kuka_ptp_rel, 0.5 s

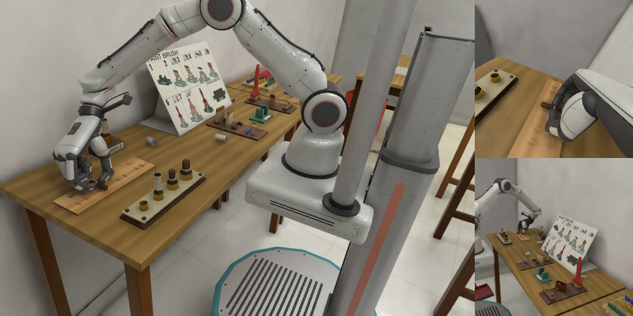R joints -20 45 84 -112 -74 112, 542 355 6, -34 1 -94, 3 100 0, 0, tips 25 50 154, 26 81 157, 9 62 105, -14 57 93, -30 56 84. Torso joints 463. Base. Camera -88 844 535, 36 -79 -49, -89 -45 8

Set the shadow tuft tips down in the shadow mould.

PTP_REL {A1 -2.07, A2 -6.76, A3 8.36, A4 -0.28, A5 9.85, A6 -3.66}
GRIP(0.4)
SET_thumb({thumb_x 0.1, thumb_y 2.0, thumb_z 0.7})
SET_index({index_x 0.0, index_y -1.4, index_z 0.3})
SET_middle({middle_x 0.1, middle_y -0.2, middle_z -7.2})
SET_ring({ring_x 0.2, ring_y 0.1, ring_z -6.7})
SET_little({little_x 0.7, little_y 1.1, little_z -5.0})
